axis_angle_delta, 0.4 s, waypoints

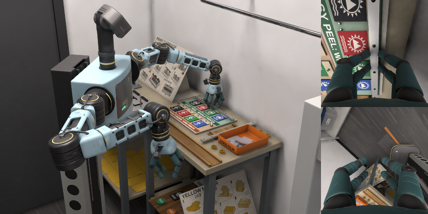R 364 -298 191, 17 0 -98, -98 0 -17, 30, tips 19 -23 131, 19 23 131, -19 23 131, -19 -23 131. L 407 596 18, 0 -1 -100, 73 69 0, 13, tips 18 14 131, 19 -15 130, -19 -15 131, -19 15 131. Base. Camera 636 -1456 1018, -22 87 -44, 97 24 -2

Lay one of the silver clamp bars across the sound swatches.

right position: 0.0 0.0 0.0; rotation: 0.99 0.16 0.06 0.1; gripper: 3.0; thumb: 0.0 0.0 0.0; index: 0.0 0.1 0.1; middle: 0.0 0.0 0.0; ring: 0.0 -0.1 -0.1
left position: 0.0 0.0 -0.1; gripper: 2.9; thumb: 0.0 0.9 0.0; index: 0.0 -0.9 0.1; middle: 0.0 -0.9 0.1; ring: 0.0 0.8 0.0
base: 0.0 0.0 0.0
